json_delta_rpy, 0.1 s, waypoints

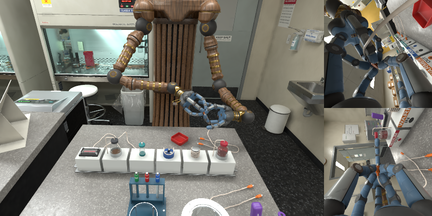R 597 170 236, 72 66 -24, -62 45 -64, 18, tips 0 -19 179, 19 0 179, 0 19 179, -19 0 179. L 624 176 230, 11 -99 11, -19 -13 -97, 7, tips 0 13 162, 116 0 177, 0 -13 162, -115 0 177. Base. Camera 1657 -65 812, -88 -2 -47, -3 100 2

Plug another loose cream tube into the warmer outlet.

{"right": {"position": {"x": -0.1, "y": -0.3, "z": 0.7}, "rotation": {"roll": 0.1, "pitch": -0.2, "yaw": 0.0}, "grip": 0.00, "thumb": {"thumb_x": 0.0, "thumb_y": 6.9, "thumb_z": 0.1}, "index": {"index_x": -7.5, "index_y": 0.0, "index_z": 0.2}, "middle": {"middle_x": 0.0, "middle_y": -7.8, "middle_z": 0.2}, "ring": {"ring_x": 8.0, "ring_y": 0.0, "ring_z": 0.2}}, "left": {"position": {"x": 0.5, "y": -0.3, "z": -0.3}, "grip": 0.00, "thumb": {"thumb_x": 0.0, "thumb_y": -8.6, "thumb_z": -6.8}, "index": {"index_x": -0.1, "index_y": 0.0, "index_z": 0.1}, "middle": {"middle_x": 0.0, "middle_y": 11.4, "middle_z": -9.3}, "ring": {"ring_x": 0.4, "ring_y": 0.0, "ring_z": 0.2}}, "base": {"forward": 0.0, "left": -0.4, "turn_left": 0.0}}
